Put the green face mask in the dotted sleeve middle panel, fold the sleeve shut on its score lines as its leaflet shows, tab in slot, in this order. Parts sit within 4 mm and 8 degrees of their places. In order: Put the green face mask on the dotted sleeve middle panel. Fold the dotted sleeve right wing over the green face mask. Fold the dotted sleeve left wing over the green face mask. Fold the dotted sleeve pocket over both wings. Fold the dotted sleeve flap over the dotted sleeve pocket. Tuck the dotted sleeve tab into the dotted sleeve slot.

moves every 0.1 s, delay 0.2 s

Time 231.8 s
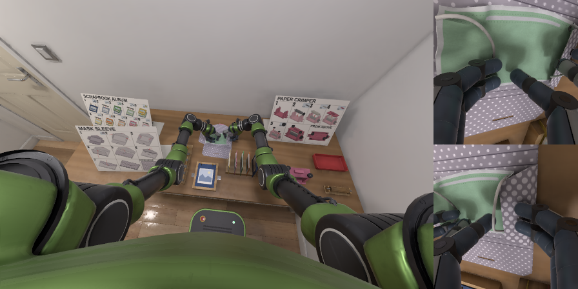C560 R518710379468595505593532486021t500480645i512518646m488518646e553642289 L495712377538593498592462494009t500514645i512487647m488487647e448645296 E506560

hold
hold
Rm500501500 Li500492503
hold
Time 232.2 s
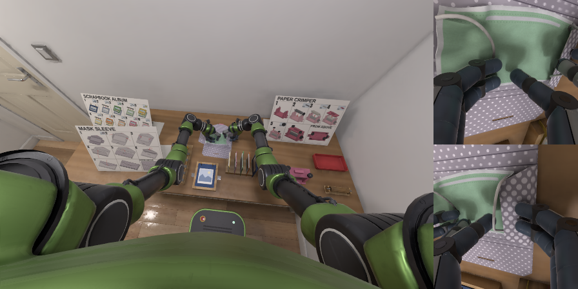C560 R518710379468595505594532486021t500480645i512519647m488518647e552642289 L495712377538593498592462494009t500514645i512487647m488487647e448645296 E506560

Rm500501500
R501500499i500501500
R502500499
R503500499
R503500499
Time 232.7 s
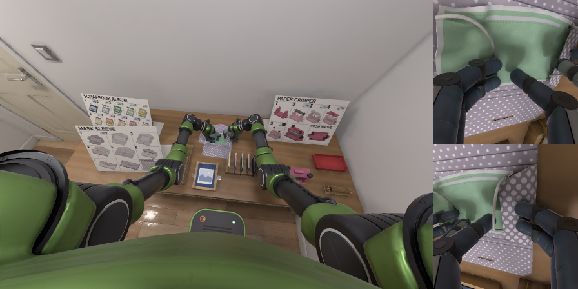C560 R518710379468595505594532486021t500480645i512519647m488519646e552642289 L495712377538593498592462494009t500514645i512487647m488487647e448645296 E506560

R504500499
hold
hold
Ri500501500
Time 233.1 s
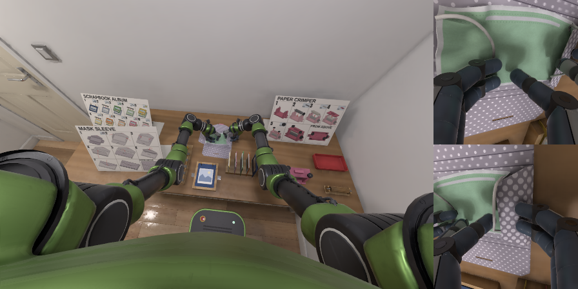C560 R519710379468595505594532486022t500480645i512519647m488519646e553642289 L495712377538593498592462494009t500514645i512487647m488487647e448645296 E506560

hold
hold
R500499499 L500502498
R500498499e500505500 Le500504501
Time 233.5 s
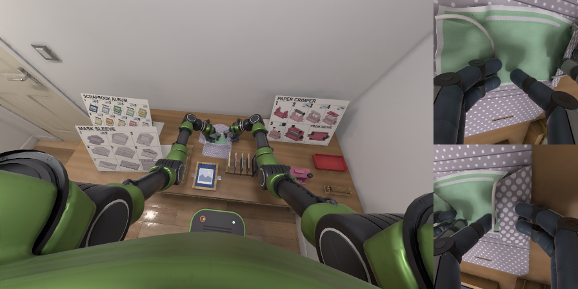C560 R519710379468595505594532486022t500480645i512519646m488519646e553642289 L495712377538593498592462494009t500514645i512487647m488487647e448645296 E506560

Rm500501501e500512499 Le500511500
R500499499e500518498 Le500518498
Re500521498 Le500521498
R500500499m500501500e500521499 Li500492502e500521499
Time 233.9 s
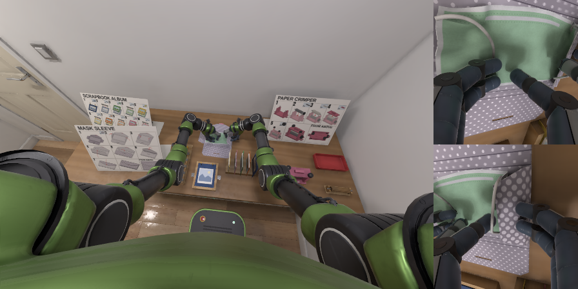C560 R519708378468595505594532486022t500480645i512520646m488519647e553642288 L495711377538593498592462494009t500514645i512487647m488487647e448645296 E506560

Re500517499 L500503499e500517500
Le500511501
hold
hold
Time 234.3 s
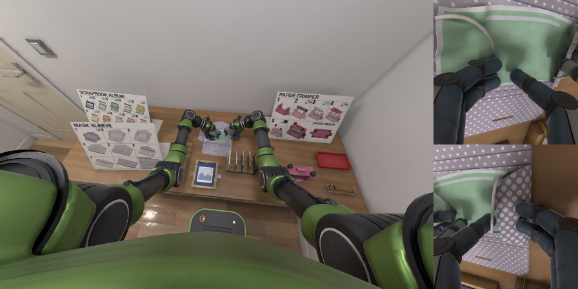C560 R518701383468595505594532486022t500480645i512520646m488519647e552642291 L493704381537593498593462494009t500514645i512487646m488487647e447644298 E506560

hold
hold
R498501500499500494500
R496502500498500489500
R495502500498500485500
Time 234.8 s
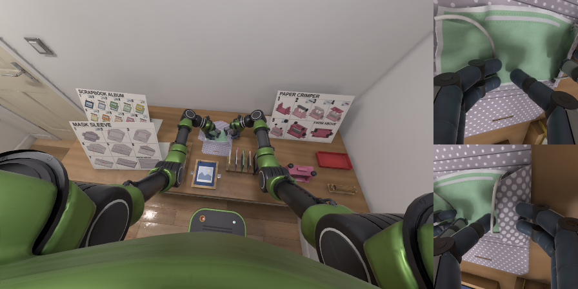C560 R518699383468595505594532486022t500480645i512520646m488519647e552642291 L493702381538593498592462494009t500514645i512487646m488487647e447644298 E506560

R495501500498500485500
R496500500499500489500i500499500
hold
hold
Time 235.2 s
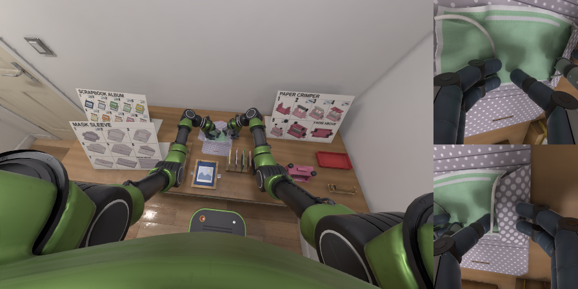C560 R517700383481598503597519485022t500480645i512520646m488519646e549641292 L493702381538593498592462494009t500514645i512487646m488487647e447644298 E506560

R500500500 Lm500499500
Li500493503
hold
Rt500505500i500495500m500495500
